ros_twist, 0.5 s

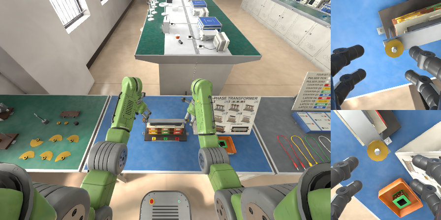R 538 -165 1042, 1 0 -100, 82 -57 0, 68, tips 18 -42 146, 18 42 147, -18 42 147, -18 -42 147. L 541 149 1051, 1 0 -100, -34 -94 0, 57, tips 19 37 147, 18 -36 147, -18 -36 147, -18 36 147. Base. Head 0 52. Camera 110 0 1680, 61 0 -79, 0 -100 0

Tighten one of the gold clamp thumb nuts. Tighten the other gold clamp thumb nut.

right_twist: {linear: {x: -0.052, y: -0.212, z: -0.005}, angular: {x: -0.01, y: 0.00, z: 0.26}}
right_gripper: {position: 0.070}
right_thumb: {thumb_x: 0.000, thumb_y: 0.000, thumb_z: 0.000}
right_index: {index_x: 0.000, index_y: 0.000, index_z: 0.000}
right_middle: {middle_x: 0.000, middle_y: 0.000, middle_z: 0.000}
right_ring: {ring_x: 0.000, ring_y: 0.000, ring_z: 0.000}
left_twist: {linear: {x: -0.028, y: 0.118, z: 0.012}, angular: {x: 0.00, y: 0.00, z: 0.66}}
left_gripper: {position: 0.070}
left_thumb: {thumb_x: 0.000, thumb_y: 0.002, thumb_z: 0.000}
left_index: {index_x: 0.000, index_y: -0.002, index_z: 0.000}
left_middle: {middle_x: 0.000, middle_y: 0.000, middle_z: 0.000}
left_ring: {ring_x: 0.000, ring_y: 0.002, ring_z: 0.000}
cmd_vel: {linear: {x: 0.000, y: 0.000}, angular: {z: 0.000}}
head: {pan: 0.00, tilt: 0.00}
